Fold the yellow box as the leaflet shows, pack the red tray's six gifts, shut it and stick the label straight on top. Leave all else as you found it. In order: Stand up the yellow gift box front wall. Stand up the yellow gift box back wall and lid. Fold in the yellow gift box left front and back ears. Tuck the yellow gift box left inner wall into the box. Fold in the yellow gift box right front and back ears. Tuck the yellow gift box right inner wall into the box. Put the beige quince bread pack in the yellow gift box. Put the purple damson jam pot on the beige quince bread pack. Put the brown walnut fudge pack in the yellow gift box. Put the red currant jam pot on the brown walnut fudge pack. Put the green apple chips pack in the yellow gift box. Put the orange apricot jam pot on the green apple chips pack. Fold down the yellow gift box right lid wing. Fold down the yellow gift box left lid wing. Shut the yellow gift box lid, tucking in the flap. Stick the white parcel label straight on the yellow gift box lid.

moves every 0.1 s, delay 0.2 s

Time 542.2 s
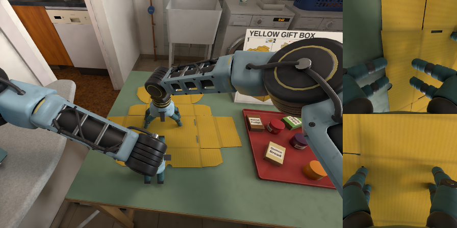C547 R492620351499598521600500508112t519434631i519566631m481567631r481433630e548535298 L488621312500591542501458591036t519525609i519473611m481473611r481525610e418544302 E502547

Rm500498501 L500480514i500503497m500503497
L500481516i500504496
L500482519m500504496
L500485520i500504496
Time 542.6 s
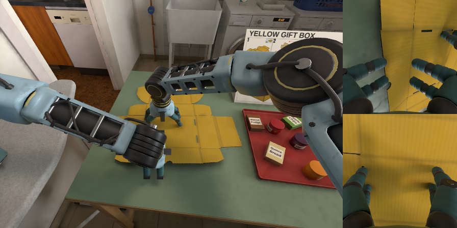C547 R492619352498598521600500507112t519434631i519566631m481567631r481433631e548535299 L488616313500591541501459591036t519525609i519472612m481473611r481525610e416542302 E502547

Rr500504502 L500491517i500504497m500503497
Rr500504501
hold
Rm500497501 Li500500501m500500501
